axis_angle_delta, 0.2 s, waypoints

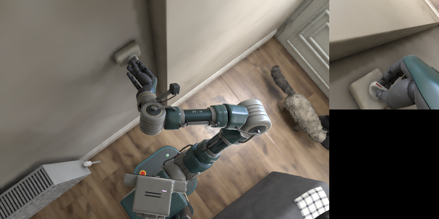R 447 -219 1348, 100 0 -1, -1 -47 -88, 5, tips 16 38 124, 20 58 126, 4 58 126, -12 50 122, -27 52 109. Camera 159 -144 2137, 13 -8 -99, -59 -81 -1

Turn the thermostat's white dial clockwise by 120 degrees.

position: 0.0 0.1 -0.1; rotation: 1.00 0.00 0.00 18.1; gripper: 0.0; thumb: 0.1 2.6 -1.2; index: 0.0 -1.9 -0.8; middle: 0.0 -0.9 -0.5; ring: 0.0 0.1 0.0; little: 0.0 0.0 0.0
